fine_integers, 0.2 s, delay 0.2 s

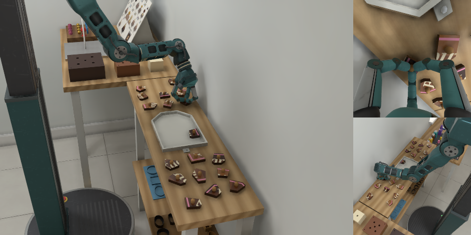R 524 25 11, 0 0 -100, -46 89 0, 8, tips 0 -14 135, 10 6 135, -10 6 135. Base. Camera 80 -1349 856, 24 81 -54, 96 -27 3
52438,2463,1107,7348,-30520,32,811,0,-1381,13461,1028,594,13516,-986,569,13508,0,0,0

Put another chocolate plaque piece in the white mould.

51887,-3085,5062,5962,-30843,38,0,0,-843,13127,27,93,12815,-5,30,12782,10,0,0
